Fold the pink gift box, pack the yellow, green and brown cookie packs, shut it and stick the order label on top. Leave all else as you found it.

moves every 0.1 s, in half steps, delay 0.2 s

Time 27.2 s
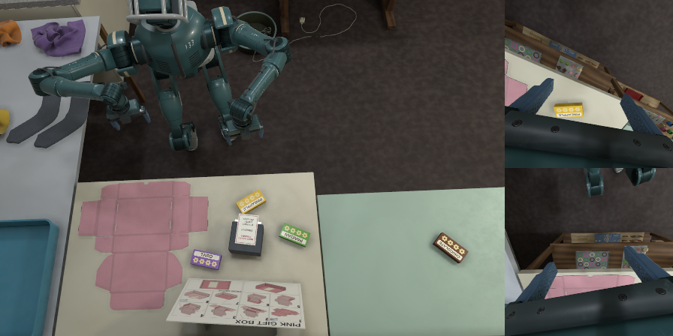C568 R366830431500600500597500523110e295787454 L474829412499600500597501523110e508787478

hold
R500498500 L500496500
R500488500e500488500 L500488500e500488500
R500478500e500476500 L500478500e500476500
R500468500e500466500 L500468500e500466500
R500460500e500462500 L500460500e500462500
R500450500e502456499 L500450500e497456499
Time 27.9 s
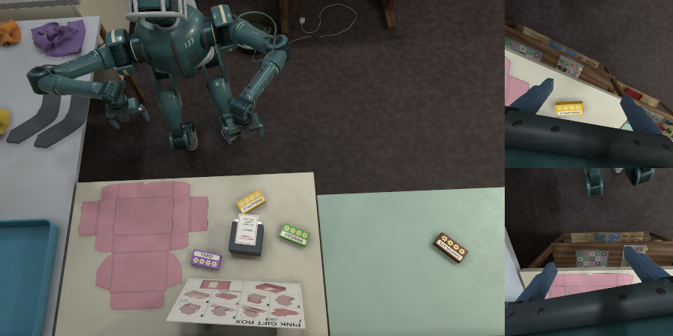C568 R366826431500600500597500523110e295784454 L474826412499600500597501523110e508785478

R500448500e502456499 L500448500e497456499
R500456500e500458500 L500454500e500458500
R500460500e500458500 L500462500e500460500
R500460500e500460500 L500462500e500460500
R500462500e500462500 L500462500e500460500
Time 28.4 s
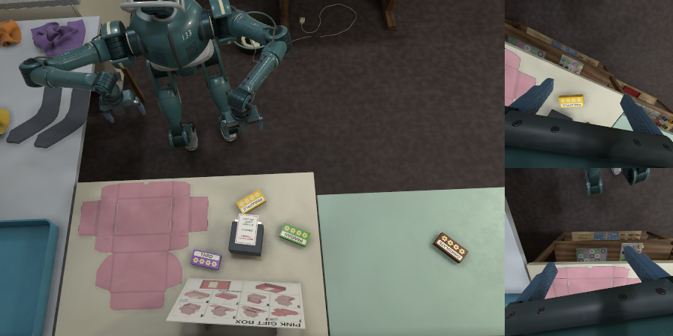C568 R366814431500600500597500523110e295773454 L474814412499600500597501523110e508773478

R500462500e500460500 L500460500e500460500
R500460500e500460500 L498460501e500460500
R500460500e500460500 L500462500e500460500
R500460500e500460500 L500460500e500460500
R500460500e500460500 L500460500e500460500
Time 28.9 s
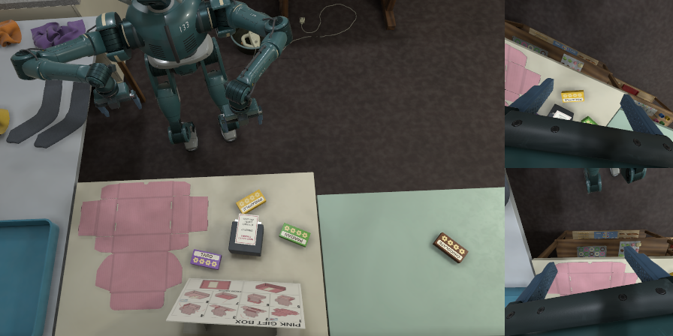C568 R366802431500600500597500523110e295761454 L474802412499600500597501523110e508762478

R500460500e500460500 L500460500e500460500
R500462500e500460500 L500462500e500462500
R500464500e500462500 L500464500e500462500
R500464500e500462500 L500464500e500462500
R500462500e500462500 L500462500e500462500
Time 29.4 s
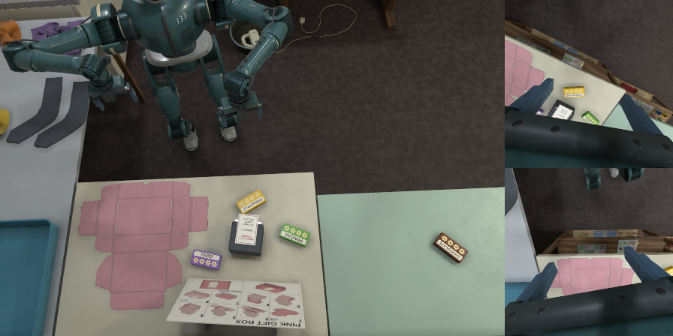C568 R366791431500600500597500523110e295750454 L474791412499600500597501523110e508751478

R500462500e500462500 L500462500e500462500
R500464500e500464500 L500464500e500464500
R500472500e497466499 L500472500e502468499
R500484500e497474499 L500484500e503476501
L500494500
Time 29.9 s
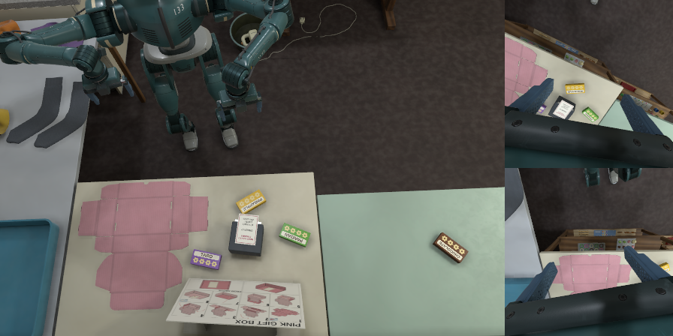C568 R366781431500600500597500523110e295740454 L474781412499600500597501523110e508740478

hold
R500498500
hold
hold
R517526527520514482460 L494514497500500500494
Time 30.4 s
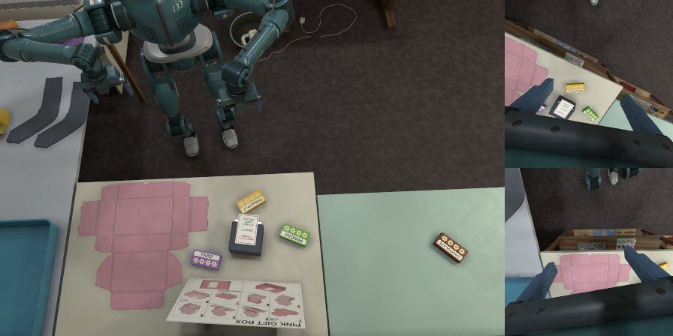C568 R366780431500600500597500523110e295737454 L474779412499600500597501523110e508737479

R536552553539528463500 L489530492
R543550558546534459500 L485538490
R547534557547538461500 L486538492500498500500
R552520549546540464500 L487536493
R551508540547542465500 L487538493
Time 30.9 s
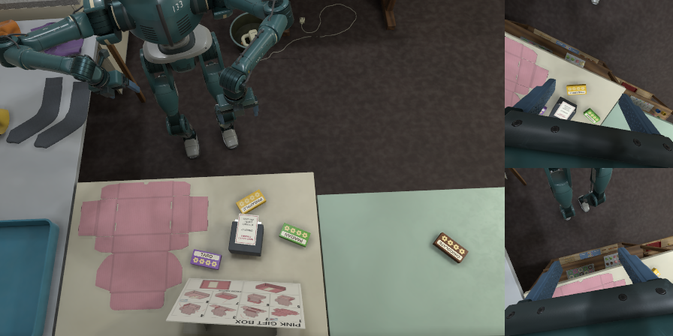C568 R374789441527593524596472499087e290745455 L471786410499600500597501524104e508740477

R550498530546542468500 L486536492
R549490519547544470500e483526518 L486536492
R547484506546546472500e482518521 L489536492
R543482495548548476500 L487538493500498500500
R539480483548548479500 L486536492e493510490
